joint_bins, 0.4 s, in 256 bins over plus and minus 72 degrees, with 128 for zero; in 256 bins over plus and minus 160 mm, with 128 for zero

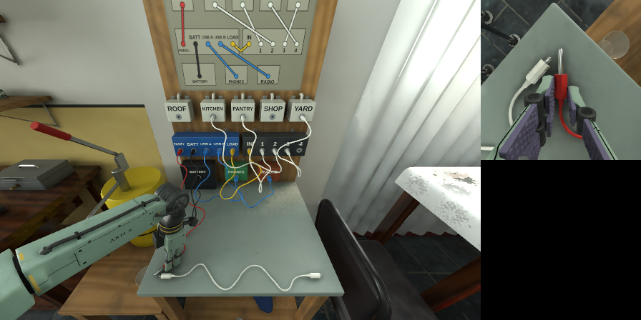R joints -94 104 94 129 -95 -92 -167, 510 227 23, -17 18 -97, 73 68 0, 15. Torso joints 609. Base. Head 0 33. Camera 245 0 579, 84 0 -54, 0 -100 0

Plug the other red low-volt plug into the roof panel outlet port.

129 132 119 125 121 123 134 0 128 128 128 128 128 128
